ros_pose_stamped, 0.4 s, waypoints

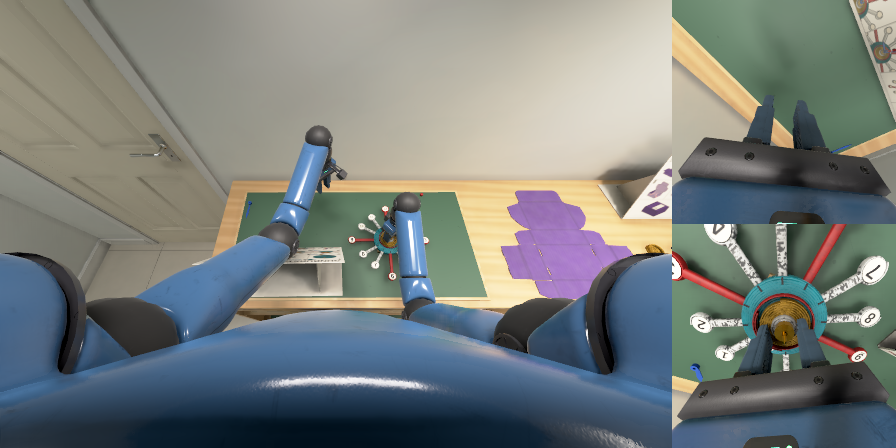R 468 -213 79, 0 0 -100, -61 79 0, 34. L 619 50 191, 0 0 -100, -66 75 0, 28. Base. Head 0 62. Camera 95 0 871, 47 0 -88, 0 -100 0
right_pose: {position: {x: 0.4682, y: -0.2132, z: 0.0795}, orientation: {x: -0.324, y: 0.946, z: 0.000, w: 0.002}}
right_gripper: {position: 0.0343}
left_pose: {position: {x: 0.6187, y: 0.0501, z: 0.1913}, orientation: {x: -0.354, y: 0.935, z: 0.001, w: 0.001}}
left_gripper: {position: 0.0278}
base: {forward: 0.0000, left: 0.0000, turn_left: 0.000}
head: {pan: 0.000, tilt: 1.079}

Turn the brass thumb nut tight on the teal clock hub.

right_pose: {position: {x: 0.4679, y: -0.2133, z: 0.0790}, orientation: {x: -0.703, y: 0.711, z: 0.002, w: 0.002}}
left_pose: {position: {x: 0.6187, y: 0.0499, z: 0.1913}, orientation: {x: -0.354, y: 0.935, z: 0.001, w: 0.001}}
base: {forward: 0.0000, left: 0.0001, turn_left: 0.000}
